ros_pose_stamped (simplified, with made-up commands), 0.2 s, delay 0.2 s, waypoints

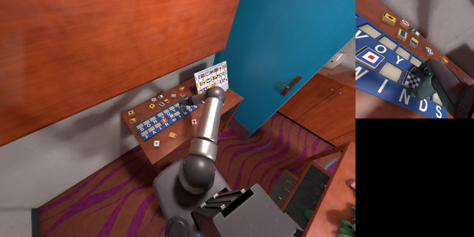R 641 -289 31, 1 2 -100, 99 11 1, 23, tips 14 20 124, 15 72 125, 7 45 63, -10 43 56, -22 42 51. Base. Camera 7 116 900, 52 -29 -81, -48 -88 0
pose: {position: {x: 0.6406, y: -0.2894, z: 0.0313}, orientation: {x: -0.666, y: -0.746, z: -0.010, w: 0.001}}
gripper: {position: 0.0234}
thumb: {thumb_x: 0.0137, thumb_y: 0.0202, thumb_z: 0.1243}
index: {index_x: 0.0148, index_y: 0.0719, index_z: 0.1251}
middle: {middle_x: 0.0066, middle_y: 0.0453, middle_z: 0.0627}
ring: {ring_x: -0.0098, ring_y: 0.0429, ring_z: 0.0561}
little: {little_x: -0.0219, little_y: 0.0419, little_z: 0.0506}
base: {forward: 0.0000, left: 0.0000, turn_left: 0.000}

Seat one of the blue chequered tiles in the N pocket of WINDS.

pose: {position: {x: 0.6406, y: -0.2894, z: 0.0353}, orientation: {x: -0.666, y: -0.746, z: -0.010, w: 0.001}}
gripper: {position: 0.0265}
thumb: {thumb_x: 0.0139, thumb_y: 0.0170, thumb_z: 0.1243}
index: {index_x: 0.0148, index_y: 0.0754, index_z: 0.1253}
middle: {middle_x: 0.0066, middle_y: 0.0444, middle_z: 0.0627}
ring: {ring_x: -0.0099, ring_y: 0.0431, ring_z: 0.0561}
little: {little_x: -0.0215, little_y: 0.0420, little_z: 0.0504}
